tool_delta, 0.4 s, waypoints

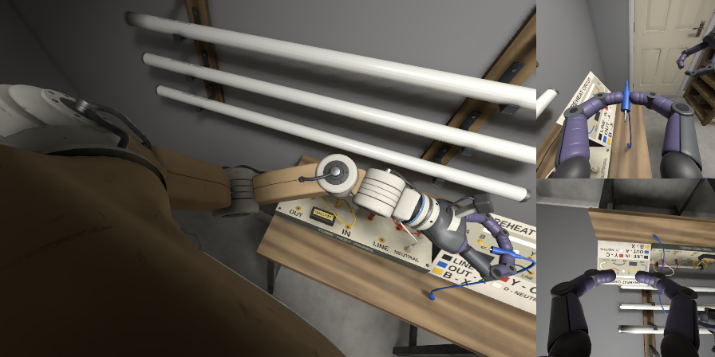R 477 438 -98, 23 77 60, -93 0 36, 25, tips 0 -21 130, 0 21 131. L 396 379 130, 90 21 -37, -38 0 -92, 6, tips 0 13 129, 0 -10 131. Base. Head 46 53. Camera 1448, 0 80 60, 100 0 0

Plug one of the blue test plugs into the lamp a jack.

R500500500500500500501i500500500 L492500502500500500494t500492494i500510495 B500500500
